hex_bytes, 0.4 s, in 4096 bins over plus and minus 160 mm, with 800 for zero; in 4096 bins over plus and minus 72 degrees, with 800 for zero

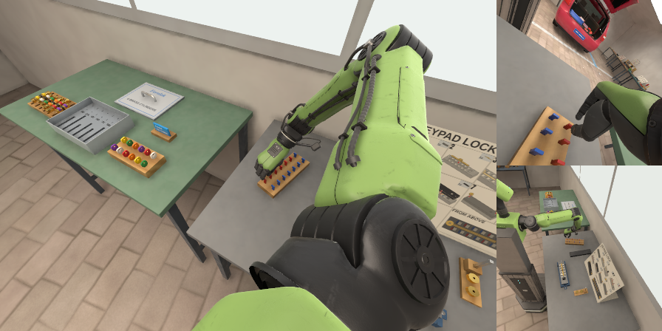R 63 600 432, -16 99 7, -75 -7 -66, 4, tips 15 33 124, 16 60 125, 7 43 75, -10 40 66. Base. Head -46 52. Camera 666, 0 78 62, 100 0 0

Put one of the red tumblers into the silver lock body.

82B7E79108007FF800F5C800800800800800800800800800800800800800800800800800
